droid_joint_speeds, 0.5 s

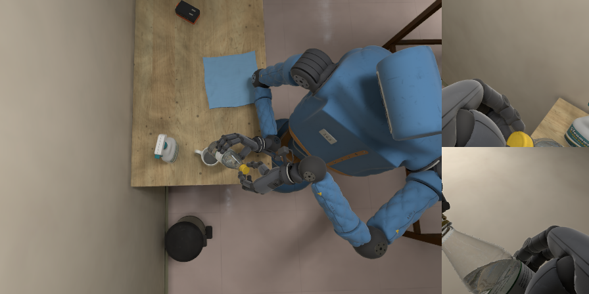R joints -3 29 -37 127 84 83 -46, 415 -291 255, 97 -22 6, -21 -72 66, 48, tips 16 14 123, 26 78 124, 6 78 124, -15 79 121. L joints 90 -3 -71 100 51 -86 121, 418 -205 352, -4 -65 -76, -98 -11 15, 22, tips 17 -29 123, 25 -67 124, 6 -69 124, -14 -63 121. Torso joints 465. Camera 522 -244 1206, -13 -9 -99, -64 77 1

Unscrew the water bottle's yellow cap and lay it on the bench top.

[0.00, 0.00, 0.00, -0.02, -0.01, 0.00, 0.02, 0.66, 0.000, 0.000, 0.000, 0.002, 0.001, 0.001, 0.000, 0.000, 0.000, 0.000, 0.000, 0.000, 0.14, -0.05, -0.08, -0.12, 0.22, -0.06, 0.30, 0.73, -0.013, 0.063, 0.025, 0.004, -0.044, 0.014, 0.000, -0.025, 0.007, 0.000, -0.006, 0.000, 0.006]
